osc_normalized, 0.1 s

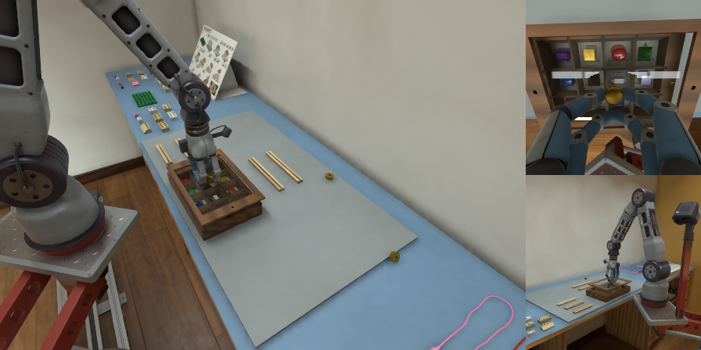R 516 -289 877, 0 -1 -100, -73 -68 1, 18, tips 18 -16 146, 18 18 146, -18 5 145, -18 -4 145. Base. Camera -75 -573 1402, 76 15 -63, 19 -98 0

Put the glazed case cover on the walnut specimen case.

[0.023, 0.018, -0.007, 0.000, 0.000, 0.000, 0.95, 0.000, 0.000, 0.000, 0.000, 0.000, 0.000, 0.000, 0.000, 0.000, 0.000, 0.000, 0.000, 0.000, 0.000, 0.000]
